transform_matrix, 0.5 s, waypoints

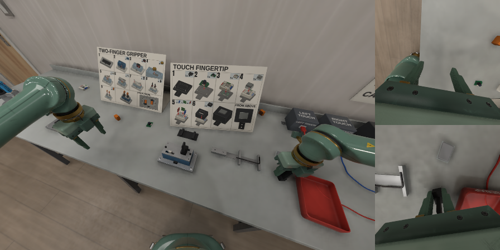R 361 -360 19, 0 0 -100, -2 -100 0, 21. L 463 360 103, 0 0 -100, 92 -38 0, 66. Base. Head 0 48. Camera 173 0 504, 67 0 -75, 0 -100 0
right matrix: 1.000 -0.019 0.001 0.361 -0.019 -1.000 -0.001 -0.360 0.001 0.001 -1.000 0.019; gripper: 0.021
left matrix: 0.383 0.924 0.001 0.463 0.924 -0.383 0.001 0.360 0.001 0.001 -1.000 0.103; gripper: 0.066
base: 0.000 0.000 0.000
head: -0.001 0.840

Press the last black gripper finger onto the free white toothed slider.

right matrix: 0.997 0.079 0.002 0.361 0.079 -0.997 0.000 -0.353 0.002 0.000 -1.000 0.065; gripper: 0.000
left matrix: 0.384 0.924 0.001 0.463 0.924 -0.384 0.001 0.360 0.001 0.001 -1.000 0.103
head: 0.000 0.841
